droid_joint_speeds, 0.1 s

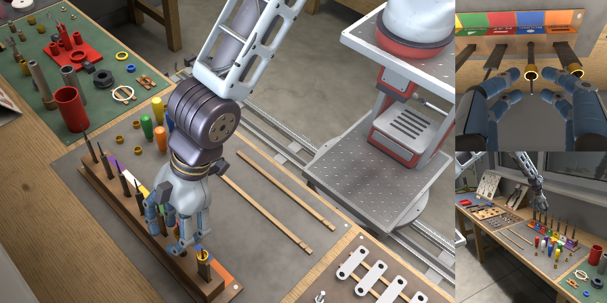R joints 1 51 88 1 21 -92, 929 -12 157, 35 0 -94, 0 100 0, 30, tips 18 -23 147, 18 23 146, -18 22 146, -18 -22 146. Torso joints 532. Camera 1086 286 786, -44 -45 -78, -72 69 0

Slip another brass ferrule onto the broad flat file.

[-0.01, -0.21, 0.00, -0.21, 0.28, 0.40, 0.77, 0.000, 0.000, 0.000, 0.000, 0.000, 0.000, 0.000, 0.000, 0.000, 0.000, -0.008, 0.010, 0.000]
